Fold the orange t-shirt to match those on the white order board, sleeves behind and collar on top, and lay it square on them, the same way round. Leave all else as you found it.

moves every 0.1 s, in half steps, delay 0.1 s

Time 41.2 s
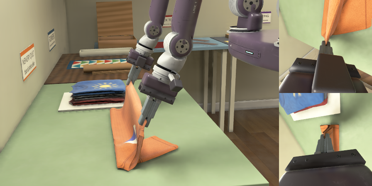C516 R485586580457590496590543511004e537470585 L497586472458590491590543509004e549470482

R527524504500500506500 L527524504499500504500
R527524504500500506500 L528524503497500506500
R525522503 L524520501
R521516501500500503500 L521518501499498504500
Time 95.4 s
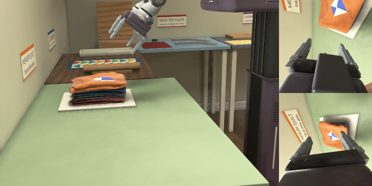C516 R471552654437577492576564509093e524440664 L478552600436577493576564509093e530440602

R503528500e500532500 L503530500e500532500
R504528501e500532500 L503528500e500532500
R503530500e499534501 L503528500e500532500
R501530501e500532500 L503530500e500532500
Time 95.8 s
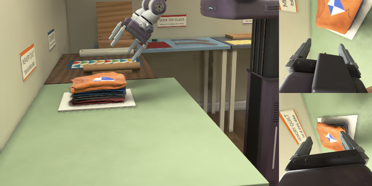C516 R471559654437577492576564509093e524447664 L478559600436577493576564509093e530447602

R501532501e500534500 L501532501e500534500
R501532501e500534500 L501532501e500534500
R503532500e500534500 L503532500e500534500
R503530500e500534500 L503530500e499534499
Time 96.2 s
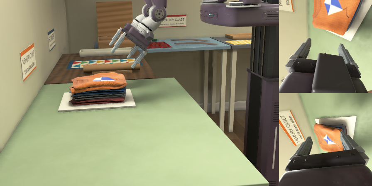C516 R471565654437577492576564509093e524454664 L478565600436577493576564509093e530454602

R503530500e500532500 L503530500e499532499
R503530500e499534499 L503532500e499534499
R503530500e499532499 L501530501e500532500
R501530501e500532500 L501528501e500532500
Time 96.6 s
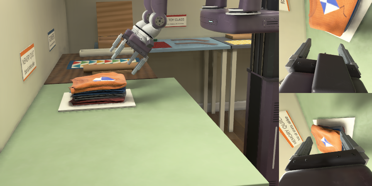C516 R471573654437577492576564509093e524461664 L478573600436577493576564509093e530461602

R500530500e500532500 L503530500e500532500
R500524500e501528501 L503524500e501528499
R503512500e504516501 L500512500e507516499
Le504506499
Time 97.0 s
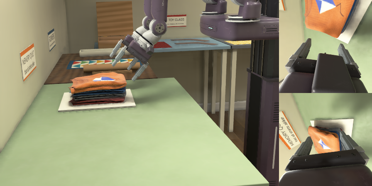C516 R471578654437577492576564509093e524467664 L478578600436577493576564509093e531467602

L503498500
Re500502500 Le497500500
hold
hold
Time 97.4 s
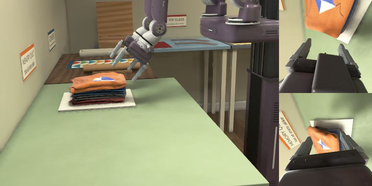C516 R471579654437577492576564509093e525468664 L478579600436577493576564509093e531467602

R500498500 L497498500
R496498499500500500494 L494498500500498500494
R492500500 L491498497
R489500500499500501495 L489498497503500500494
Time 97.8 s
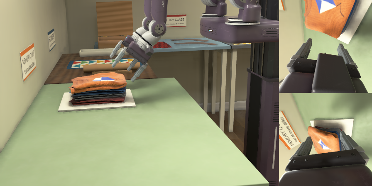C516 R471579654437577492576564509093e525468664 L478579599436577493576564509089e531468602

R486498500497498500500 L486500497503502500500
R483498500496498499492 L484500496504502499492
R482498502494498497500 L480498494506502500500
R479500504493498499491 L477498492506502500491
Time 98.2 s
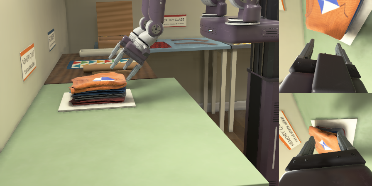C516 R468579654437577491576564509074e524469666 L475579599436577494576564510073e530468600

R475500506493498499500 L474498489506502500500
R473500507494498497490 L472498486506502500491
R470498507 L472500486506502500500
R470500510497500500491 L473502485504502499490
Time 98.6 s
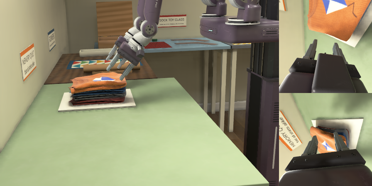C516 R463580655438577487577563507055e521470669 L469579597437577498577563511055e529469597

R472500511500500500500 L473500482
R472500511503500500491 L473500482499500499491
R470502513 L472500483497498500500
R469502512500500500490 L472504483497498500491
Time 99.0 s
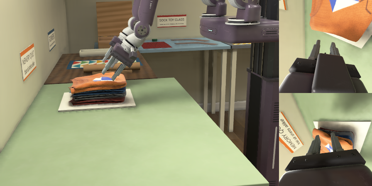C516 R455580657439578486578562507037e519472672 L462580593438578500578562512036e528472593

R470504510500500500500 L470504485
R470504507503502500491 L472504486497500500491
R472506506 L472504486
R472506503501500501492 L472506489499500499491
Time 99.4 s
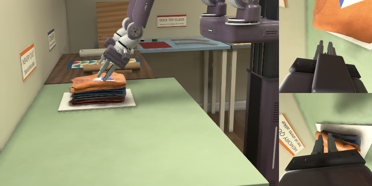C516 R449581659439579487578562508018e517475673 L456581590438578498578562511018e526475592

R473508502500500500500 L470508493
R472508500501500499491 L472508495500498500492
R470510499 L470510496
R473512496 L470510496500500500500
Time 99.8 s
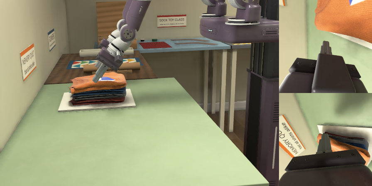C516 R442583659440579488579561508000e515480674 L449583588439579498578561511000e524480591

R473512496 L470514496
R473514496 L470514496
R472516497500500500500 L470516496
R472516497 L470516496499500499500
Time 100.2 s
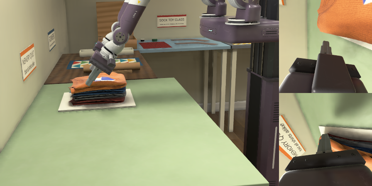C516 R436586659440579489579561508000e513486673 L442586587439579498579561511000e522486590

R475518497 L473518496
R479518496500500500500 L475518497
R479516496 L477518497
R482516499 L480516497
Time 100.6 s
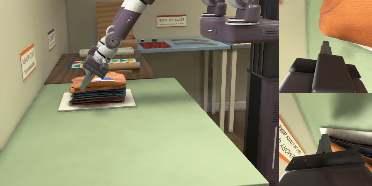C516 R430591658441580489579560508000e511493673 L436591586440580497579560511000e520494590

R486514500 L484514499
R489512500500500500500 L487512499
R490510499 L490510499
R493506499 L491506497500500500500
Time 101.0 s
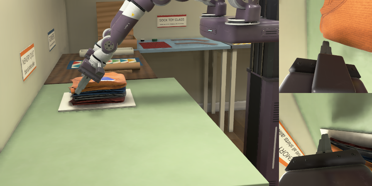C516 R426594658441580489580560508000e510500673 L432594586440580497579560511000e519501590

R497502500 L496502499
R500500500
hold
hold
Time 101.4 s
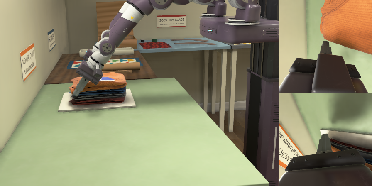C516 R425595657441580489580560508000e510503673 L430596585440580497580560511000e519504590

hold
R504498499 L503498503
R504498496500502500500 L503498506
R504498493 L503498508
R504498490 L503498508501500501500
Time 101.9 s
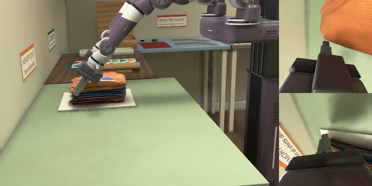C516 R425595657441580489580560508000e510503673 L430595586440580497579560511000e519504590

R504498490 L501498510
R504496487 L501498513
R504496487497500500500 L501498513
R504498487 L501496513
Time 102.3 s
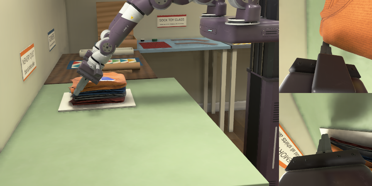C516 R425595655441580489580560508000e511503672 L430596588440580498579560511000e519504591

R506500489 L501496513503500500500
R504496487500498500500 L500496511
R504496487 L501498510
R504498487 L503498511
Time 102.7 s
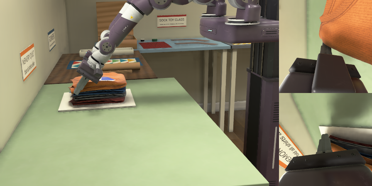C516 R425596653441580488580560507000e511503671 L430595590440580498579560512000e519505592

R506498486497500500500 L501498513
R507496487 L500496514501502501500
R506498489 L501496513
R504498487 L501496513
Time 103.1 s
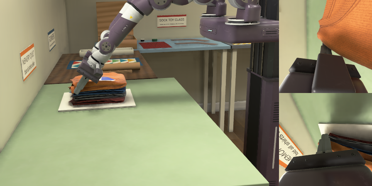C516 R426595650441580487580560507000e511503670 L430596593440580499579560512000e519505593

R506498486 L501498513501500499500
R503498500 L503498500500500500500
hold
hold
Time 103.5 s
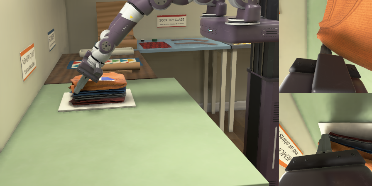C516 R426595649441580487580560507000e511504669 L430595593440580499579560512000e519505594

hold
hold
hold
R504498499 L501498501503500500500
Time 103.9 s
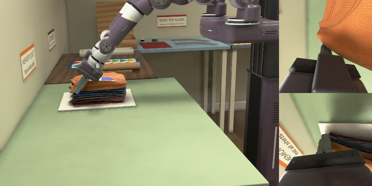C516 R426595649441580487580560507000e511504669 L430595593440580499579560512000e519505594

R506494500497498500500 L501494501
R506492500 L503490500
R503490500 L503490500
R503490500 L504492501
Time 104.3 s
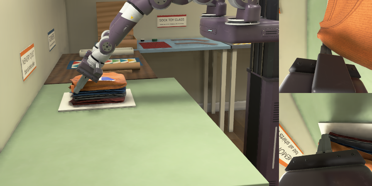C516 R426595650441580486580560507000e511502670 L430595593440580500579560512000e519504593

R503492497 L503494503
R503496494 L501496507
R503498491 L501498510
R504498490 L501498510501502499500
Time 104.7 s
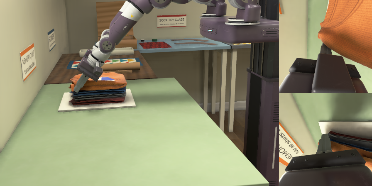C516 R426594649441580485580560507000e511502669 L430594594440580500579560512000e519503594

R504498490499500499500 L503496508
R504498490 L503496508
R504498490 L503498508
L501498507
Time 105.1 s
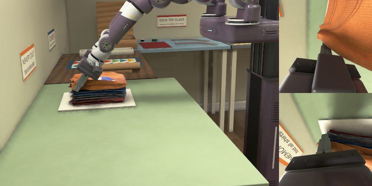C516 R426594647442580485580559507000e511502668 L429594596440580501580559512000e519503594

hold
R504498499
L503498500
hold
